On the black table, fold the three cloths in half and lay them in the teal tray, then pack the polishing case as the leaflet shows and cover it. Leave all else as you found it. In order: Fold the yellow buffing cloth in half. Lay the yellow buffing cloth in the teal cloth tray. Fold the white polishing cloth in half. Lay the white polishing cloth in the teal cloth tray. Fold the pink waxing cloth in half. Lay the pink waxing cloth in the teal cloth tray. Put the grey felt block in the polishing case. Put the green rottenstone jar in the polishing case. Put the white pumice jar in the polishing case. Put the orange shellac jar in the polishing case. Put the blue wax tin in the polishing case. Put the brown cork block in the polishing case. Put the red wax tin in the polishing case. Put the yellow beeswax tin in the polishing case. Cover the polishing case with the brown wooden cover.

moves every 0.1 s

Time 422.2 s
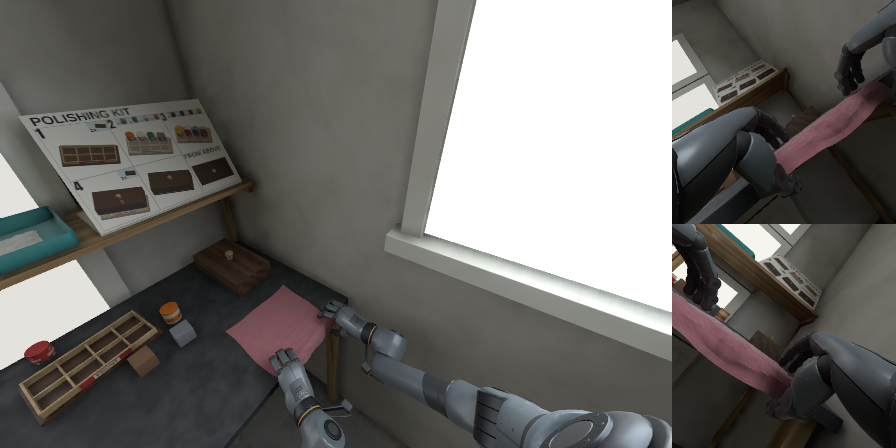C532 R493677386437564543447424537051t517513624i527580625m506581625r484581621e569616292 L468677349456565562537576447052t517487624i527419625m506419625r484419621e448616251 E475532

R500497500t500504500i500495500m500495500r500495500 L499497500t500496500i500505500m500505500r500505500
R500496499t500504500i500495500m500495500r500495500 L499497499t500496500i500505500m500505500r500505500
R501496499t500504500i500495500m500495500r500495500 L499496499t500496500i500505500m500505500r500505500
R502496499t500504500i500495500m500495500r500495500 L500496498t500501500i499505500m500505500r500505500
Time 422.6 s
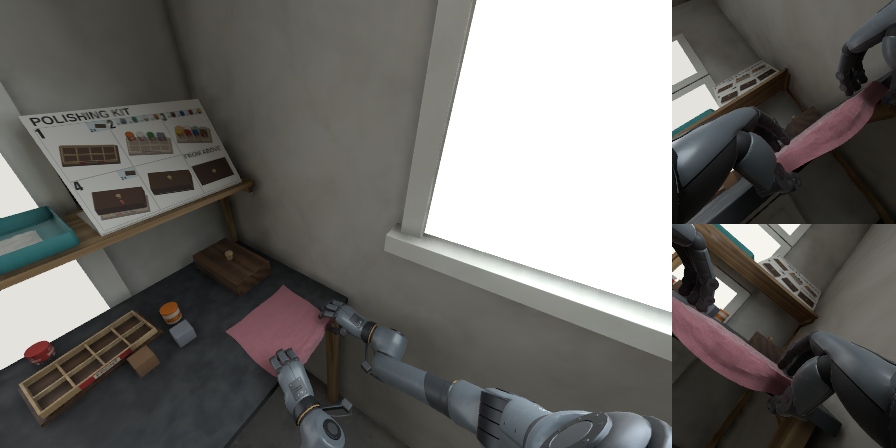C532 R494675386437564543447424537041t517517624i526574625m506574625r485575621e570616292 L468675349456565562537576447042t517484624i526425625m506425625r485425621e446616251 E475532

R502497499t500504500i500495500m500495500r500495500 L501497498i499506500m500505500r500505500
R501497498t500504500i500495500m500495500r500495500 L502497498i499506500m500505500r500505500
R501497498t500504500i500495500m500495500r500496500 L501497498i499506500m500505500r500505500
R502497499t500504500i500495500m500495500r500496500 L501497498i499506500m500505500r500505500
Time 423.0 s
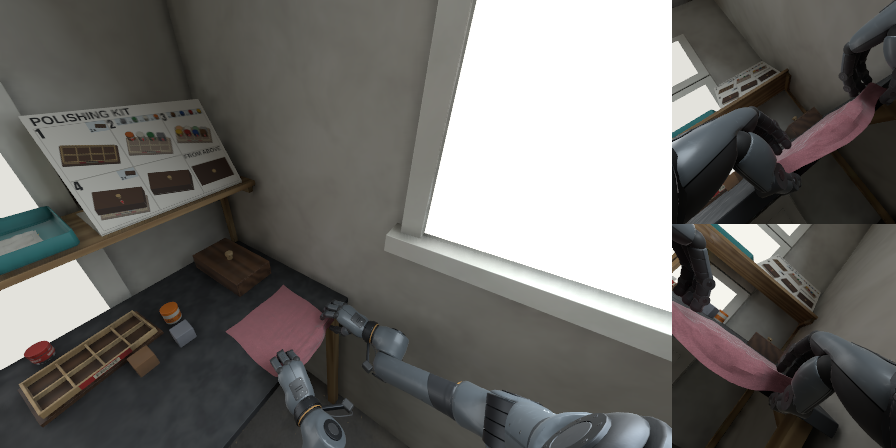C532 R494674385437565543447424537030t517522624i525568625m506568625r485569621e572616291 L468674348456565562537576447037t517485624i525433625m506432625r486432621e445616251 E475532

R502496499t500505500i500495500m500495500r500496500 L501497498i499506500m500505500r500505500
R502497499t500505500i500495500m500495500r500496500 L501497499i499506500m500505500r500505500
R501497499t500505500i499495500m500495500r500496500 L501497499i499506500m500506500r500505500
R501497498t500505500i499495500m500495500r500496500 L502497498i499506500m500506500r500505500
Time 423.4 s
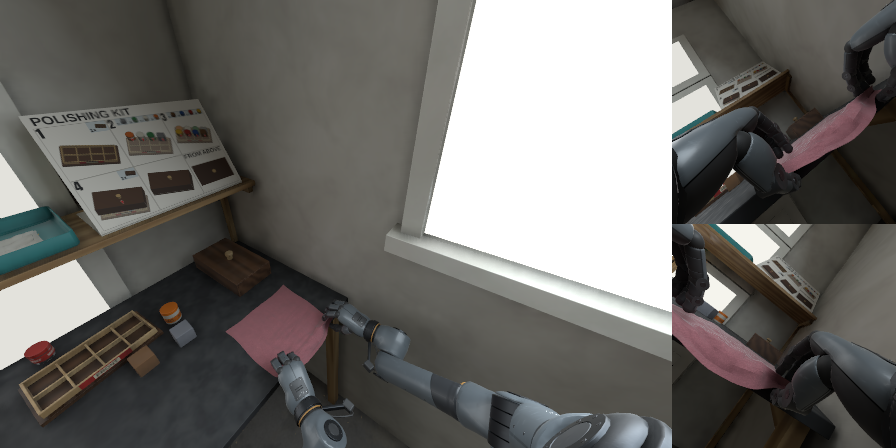C532 R495673385437564543447424537018t517527624i525562625m506562625r486564621e574616290 L469673347456565562537576447030t517486624i525440625m506438625r486438621e443616250 E475532

R502497498t500505500i499494500m500495500r500496500 L501497498i499507500m500506500r500505500
R502497499t500505500i499494500m500495500r500496500 L501497498i499507500m500506500r500505500
R501498499t500505500i499494500m500494500r500496500 L501498498i499507499m500506500r500505500
R502500499t500505500i499494500m500494500r500495500 L501500498i499506498m500506499r500505500
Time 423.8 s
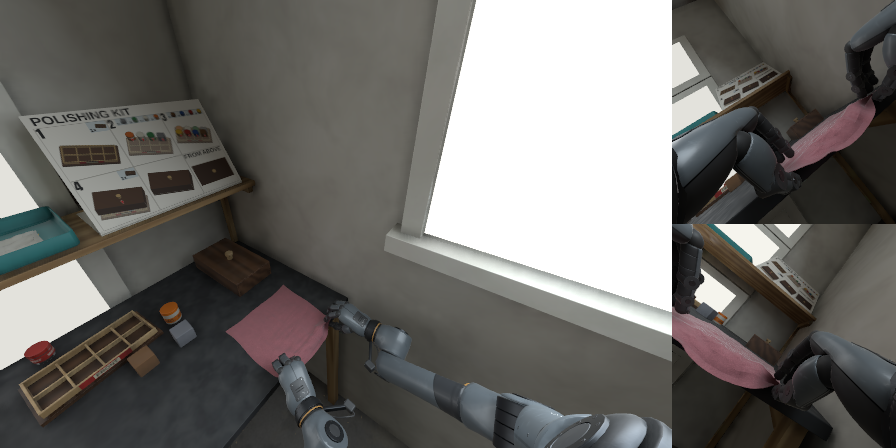C532 R496672384437564543447424537005t517533624i524555625m506555625r486559621e575615289 L469671347456565562537576447022t517485624i524448625m506446625r487444621e442616250 E475532

R502501499t500505500i499493499m500494500r500495500 L501502498m500506500r500505500
R502502499t500505500m500494500r500495500 L502502498t500492500i500501500m500501500r501507500
Rt500506500r500495500 L501501499t501483498i500504498m500502498
Rt500507499m500497499r500495500 Lt500490500i500501500m500502500
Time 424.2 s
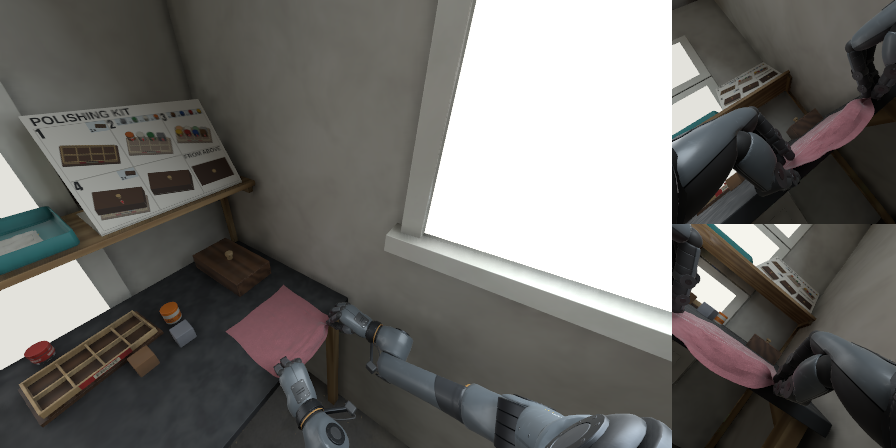C532 R497672384437564543447423537000t517538624i524550625m506548625r487553621e575615289 L470672346456565562537576447010t517478623i523453624m506450624r487451621e443617250 E475532

Rt500507499i500498499r500495500 Lt500491500
Rt501508498i500497499m500498499r500496500 L500500500t499495501
Rt502516494i499491496m500495497 Lt500493500m500501500
Rt503525489i499485493m500492495 Lt500493500
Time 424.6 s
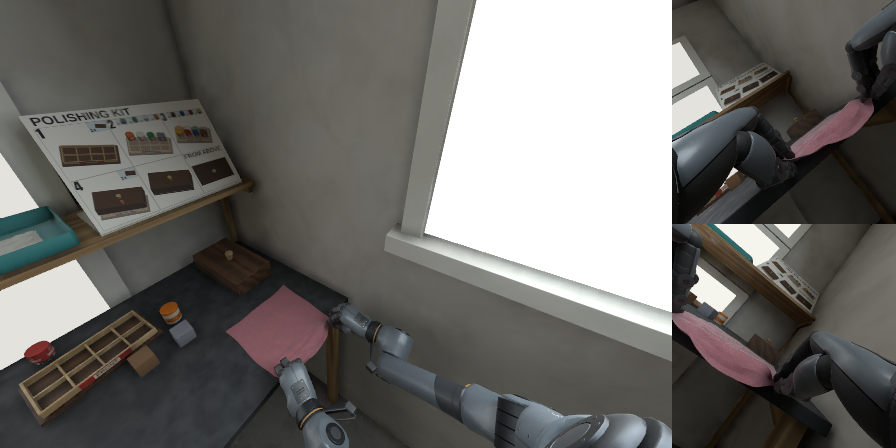C532 R497672384437564543447424537000t516541624i524550625m506549625r487548621e575615289 L470672346456565562537576447000t517469624i524452624m506452625r487453621e443617250 E475532

Rt504527487i499483492m500491495 Lt500493500
Lt500492500
Lt500492498i500504499m500503499
Lt502482494i499511496m500506497
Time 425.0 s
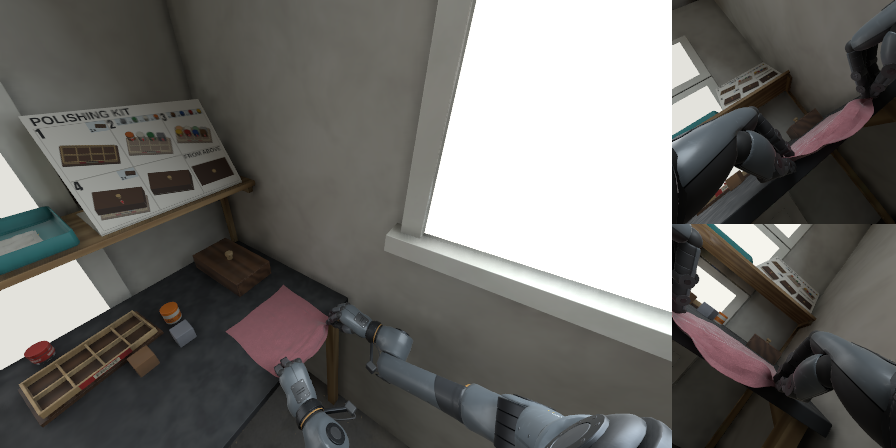C532 R496672384437564543447424537000t516543623i524550625m506548625r487548621e575615289 L470672346456565562537576447000t517466625i524450625m506451626r487453621e443617250 E475532

Lt503473489i499516493m500509495
Lt503471487i499517492m500509494
Lt503471488
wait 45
R500497499 L500497500
R500494499500501499500 L501495499
